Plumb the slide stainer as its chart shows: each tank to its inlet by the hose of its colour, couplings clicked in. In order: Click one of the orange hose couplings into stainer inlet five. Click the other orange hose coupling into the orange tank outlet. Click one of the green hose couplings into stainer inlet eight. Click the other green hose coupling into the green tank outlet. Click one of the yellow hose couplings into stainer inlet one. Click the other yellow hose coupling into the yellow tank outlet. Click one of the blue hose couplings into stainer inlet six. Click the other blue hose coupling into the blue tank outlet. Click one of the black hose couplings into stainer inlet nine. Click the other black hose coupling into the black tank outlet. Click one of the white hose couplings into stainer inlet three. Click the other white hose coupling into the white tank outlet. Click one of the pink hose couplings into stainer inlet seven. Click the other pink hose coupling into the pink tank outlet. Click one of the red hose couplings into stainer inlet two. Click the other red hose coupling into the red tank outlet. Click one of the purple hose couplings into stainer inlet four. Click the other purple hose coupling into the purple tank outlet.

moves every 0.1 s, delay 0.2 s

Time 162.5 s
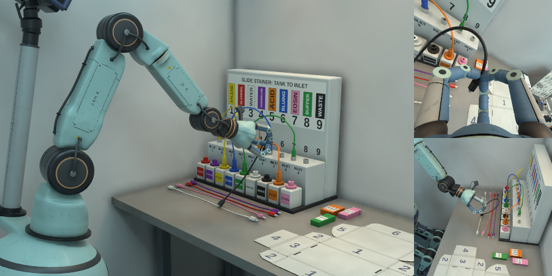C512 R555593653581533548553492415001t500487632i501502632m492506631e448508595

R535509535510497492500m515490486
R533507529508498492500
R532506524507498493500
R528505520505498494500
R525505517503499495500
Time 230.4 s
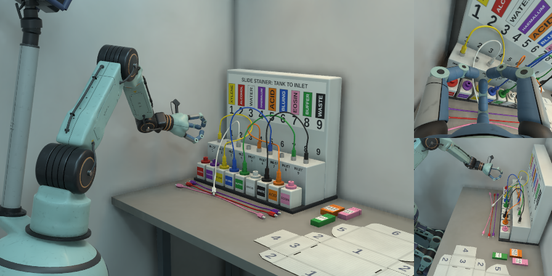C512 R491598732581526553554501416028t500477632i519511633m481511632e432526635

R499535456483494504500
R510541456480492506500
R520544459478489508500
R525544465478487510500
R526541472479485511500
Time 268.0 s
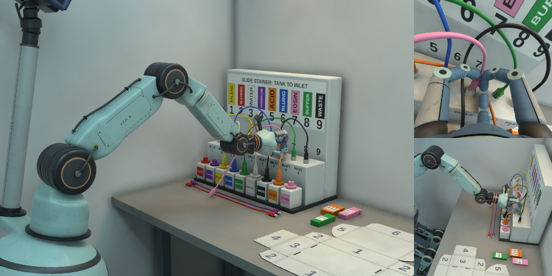C512 R570602701576513564563510423001t500486633i504502633m494505632e471539620

R500505500t500518486i478488477m519487480
R500505500499500501500t500520484i476486473m521486476
R500506500496500505500
R499507500492500509500
R499510499490500511500m521486477
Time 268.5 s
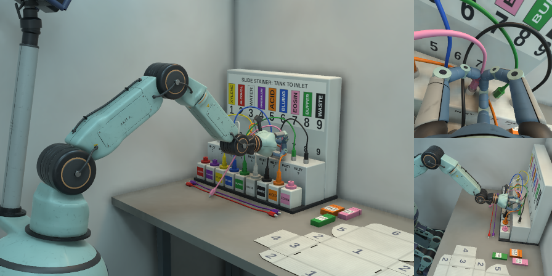C512 R570602701575516564563511423000t500487632i503501632m494505631e470538619

R499514499490500511500
R500519499492500509500i476488475
R500524499493500507500
R500522500t500517487i478490479m519488481
R500522500t500515490i481491483m516490485
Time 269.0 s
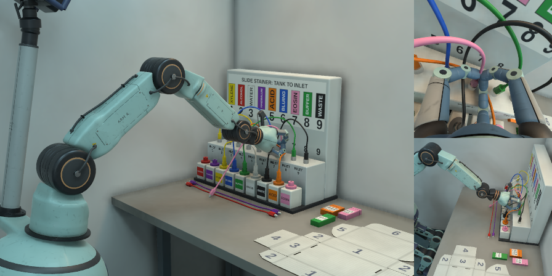C512 R569604701572535561561510422000t500487632i503500631m495504631e469535618

Rt500513492i483493486m513491488
R500522499497500502500t500510494i486494490m510493491
Rt500508496i490496493m507495494
R500520500t500505497i493498496m504497497
R500512500t500504498i494499497m502498498
R501503500t500505498
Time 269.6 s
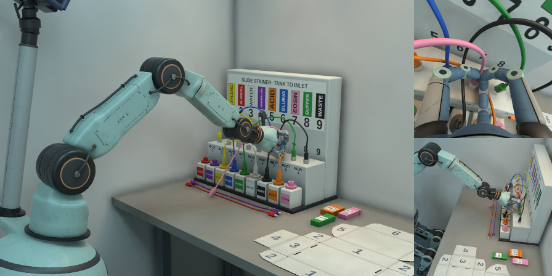C512 R569604701571537560561510422001t500486632i505500632m496505631e468535618

R501498500
R501496500m502497498
R501496500
R501496500
hold
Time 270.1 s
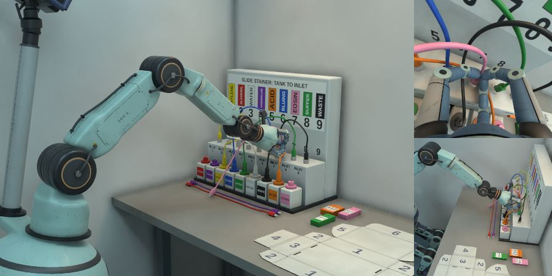C512 R569604701570539559561509421001t500486633i505501633m494505632e468534617

hold
R500501500
R500505500
Rt500503497i497500497m501499498
R500503500t500500498i504504499m496501500
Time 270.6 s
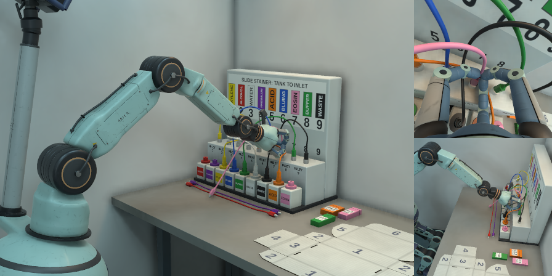C512 R569604701571538560561509421001t500486634i505501633m494505632e468534618

R500501500t500498499i509506500m493503501
R500498499t500497500i510507501m492503502
R500497499i509505500m491503502
R500498499i504502500m492503502
R497499497i501501500m494503502
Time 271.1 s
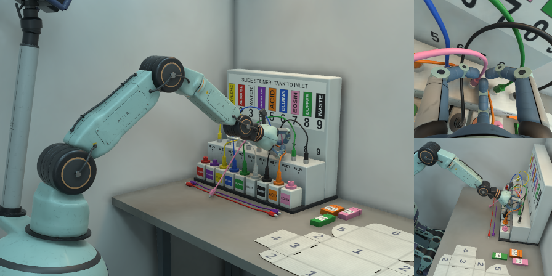C512 R569603701571538559561509421016t500484633i514508632m487507632e468534617

R493499494t500505500i496498500m502499501
R491499491m504498500
R490499490500499499500t500505500i496497500m505497499
R490499489501499496500t500500499i499500500m502500499
R491500488503499493500t500505497i494496496m507496496
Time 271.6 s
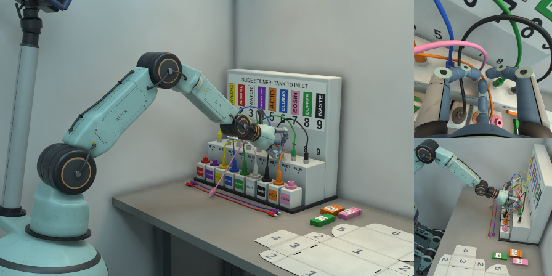C512 R565602696571537560562509422009t500488633i511506633m488507633e465530615

R491499488504500492500t500501500i498499500m503499500
R491500488503500492500t500505498i493496496m507496496
R488500485502500493500t500498501i501501501m499501501
R485499480502500496500t500498501i502501501m499501501
R483498478m498501502
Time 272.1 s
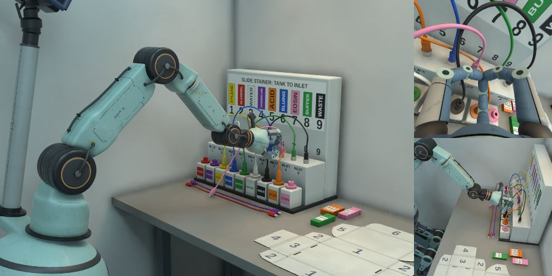C512 R560602690574525562563504422001t500491631i507504631m492504631e464527613

R483499479
R487500484
R491500489i500500501
R495500494
hold
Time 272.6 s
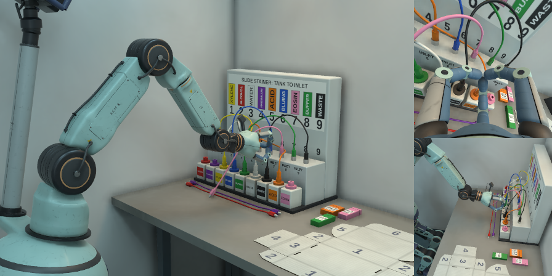C512 R552601680575523562563504423006t500489632i510505632m491505632e460521609

hold
hold
R496500495
R491500489500499500500
R481501484
R470504482499498501500t500494500i505503500m495503500
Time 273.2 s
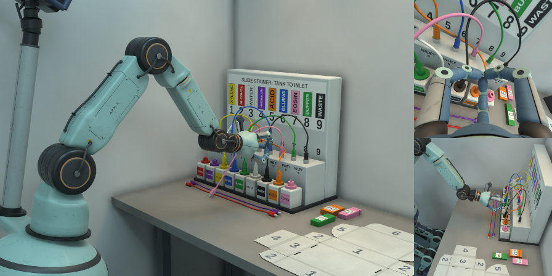C512 R550601678574523563563504423006t500489632i509505633m491505632e459519607

R456508488498497503500t500487500i511507500m489507500
R445513497496497505500
R441518507494497506500
R445521514493498505500
R454522518492499504500
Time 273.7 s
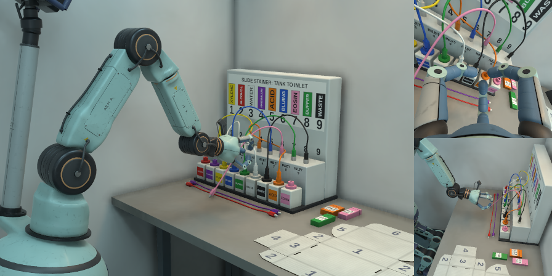C512 R525607674570531564567504425029t500477632i519511633m481512632e449512605

R463522519492500503500i501500500m499500500
R470522518492501502500
R477521517492502502500
R481520517492502502500
R483520516493503502500
